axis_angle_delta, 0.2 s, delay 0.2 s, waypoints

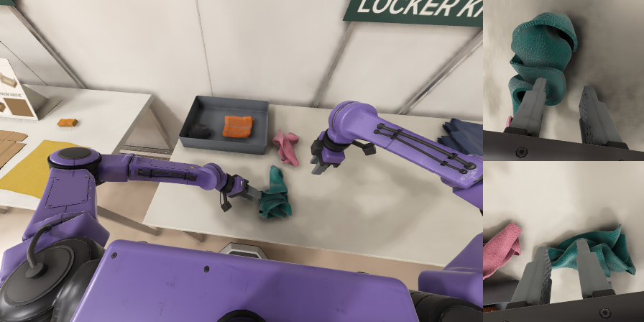R 432 -209 1011, 0 0 -100, -100 0 0, 31. L 360 -13 859, 0 -77 -64, -1 64 -77, 39. Base. Head 7 57. Camera 120 8 1486, 54 7 -84, 12 -99 0

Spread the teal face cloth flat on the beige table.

right position: 0.0 0.1 0.0; rotation: -0.47 -0.88 0.05 0.5
left position: 0.0 -2.6 -0.4; rotation: 0.09 -0.99 0.11 0.6
base: 0.0 0.0 -0.1
head: -0.8 -0.1
